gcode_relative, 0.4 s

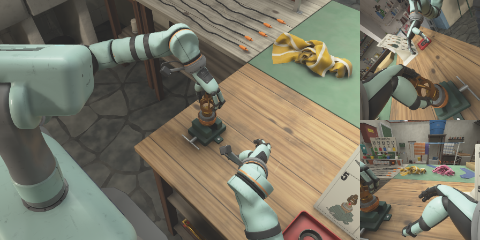R 473 -82 130, 18 68 -71, 97 -26 0, 72, tips 12 -3 104, 18 81 105, 4 81 105. L 525 97 136, 0 0 -100, -12 99 0, 38, tips 13 -15 104, 18 -66 106, 3 -64 105. Base. Camera 62 -326 839, 40 48 -78, 72 -69 -6

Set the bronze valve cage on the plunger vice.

T1 G91 G1 X0.0 Y0.0 Z0.0 A0.0 B0.0 C0.0 S71.8
T2 G91 G1 X0.0 Y2.1 Z-6.3 A0.0 B0.0 C0.0 S22.7
